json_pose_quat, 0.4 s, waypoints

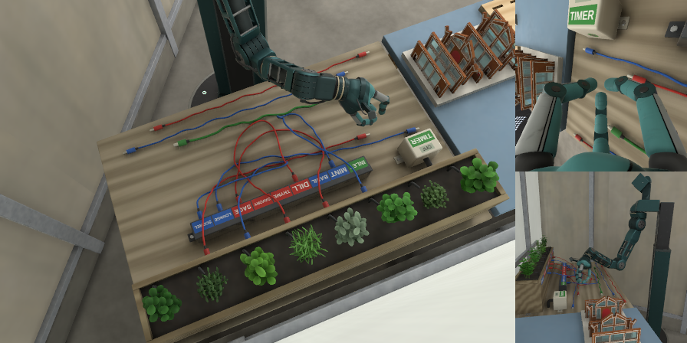R 378 451 108, -1 64 -77, 2 -77 -64, 13, tips 0 -15 152, 13 7 151, -13 8 151. Base. Camera 938 197 1057, -36 -6 -93, -6 100 -4
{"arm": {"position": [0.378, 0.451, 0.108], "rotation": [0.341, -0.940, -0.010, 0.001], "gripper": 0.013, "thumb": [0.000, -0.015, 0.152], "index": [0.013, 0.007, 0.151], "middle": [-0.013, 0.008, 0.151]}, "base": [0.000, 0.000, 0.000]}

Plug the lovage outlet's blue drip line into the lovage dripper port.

{"arm": {"position": [0.385, 0.511, 0.057], "rotation": [0.389, -0.921, 0.006, -0.003], "gripper": 0.018, "thumb": [0.000, -0.018, 0.153], "index": [0.015, 0.009, 0.153], "middle": [-0.015, 0.009, 0.153]}}
